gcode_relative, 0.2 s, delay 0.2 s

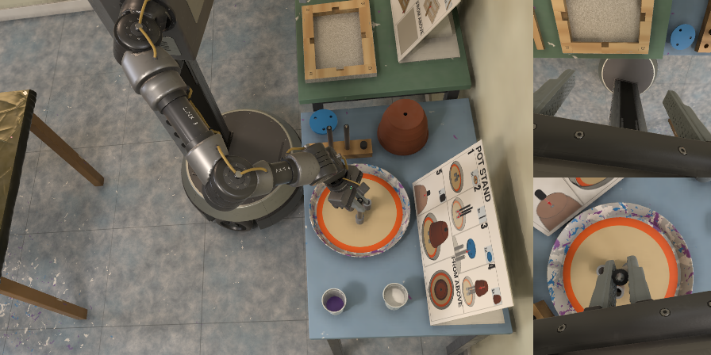R 586 -383 138, 46 -11 -88, -19 -98 2, 15. L 362 139 414, 0 0 -100, 0 -100 0, 110. Camera 660 -912 1549, -23 37 -90, 97 21 -16

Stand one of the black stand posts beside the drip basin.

T1 G91 G1 X-0.4 Y-0.2 Z-1.0 A0.2 B-0.3 C0.0 S35.7
